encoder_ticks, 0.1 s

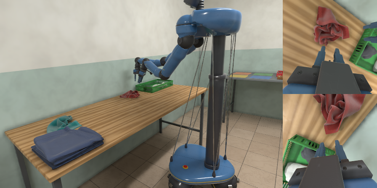R joints 3 55 44 3 -94 -122, 737 -238 159, 9 5 -99, 87 49 10, 33. L joints -34 38 76 -10 -91 38, 635 -112 175, 41 -7 -91, 9 -99 12, 29. Torso joints 681. Base. Camera -211 1449 505, 46 -85 -26, -89 -46 -5
2082,2675,2548,2083,976,658,33,1663,2480,2914,1938,1011,2481,29,681,0,0,2048

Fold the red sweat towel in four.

2082,2673,2553,2083,973,658,33,1662,2480,2914,1938,1012,2482,29,655,0,0,2048
